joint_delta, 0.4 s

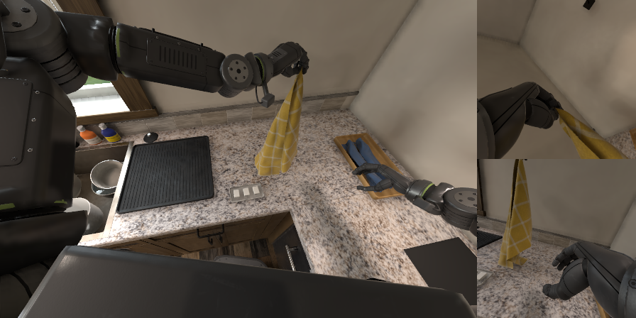R joints 81 103 -110 119 144 -15 -38, 403 -352 1152, 16 54 -83, 96 9 25, 35, tips 13 16 105, 18 63 105, 3 64 106, -10 64 102, -23 65 91. L joints 116 23 -116 104 157 25 -45, 566 -114 1396, 49 -62 -62, -36 51 -78, 0, tips 11 -49 97, 18 -45 104, 3 -45 104, -10 -41 102, -23 -43 92. Torso joints 943. Base. Head 6 54. Camera 126 5 1603, 58 6 -81, 10 -100 0

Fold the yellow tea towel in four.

R502502498500502498497499t500500500i500500500m500500500r500501500l500500500 L502499499502502502500500t506486491i499516492m501507496r500500500l500500500 B497501468
